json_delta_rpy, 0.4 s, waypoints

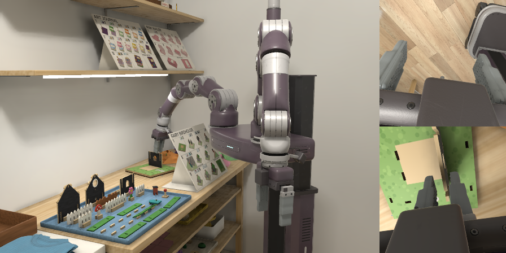R 192 -775 115, 13 -23 -97, -88 -47 -1, 21. L 238 497 202, 0 0 -100, 0 -100 0, 94. Base. Camera 743 1289 550, -34 -93 -14, -94 34 -1

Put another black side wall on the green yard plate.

{"right": {"position": {"x": 76.7, "y": 126.7, "z": 22.2}, "rotation": {"roll": 2.2, "pitch": 0.8, "yaw": -19.0}}, "left": {"position": {"x": 0.2, "y": 0.6, "z": -0.4}, "rotation": {"roll": -0.1, "pitch": 0.0, "yaw": 0.0}}}
